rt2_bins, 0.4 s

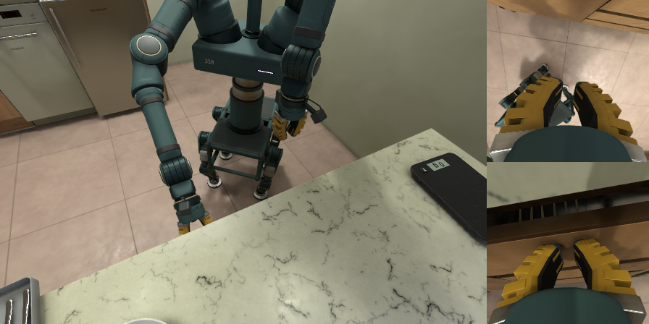R 778 66 729, 62 55 -56, 66 -75 0, 16. L 474 214 886, 6 5 -100, 66 -75 0, 16. Camera 979 197 1336, -63 -12 -77, -25 97 5

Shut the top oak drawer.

0 104 108 134 129 128 129 92 128 128 128 128 128 128 95
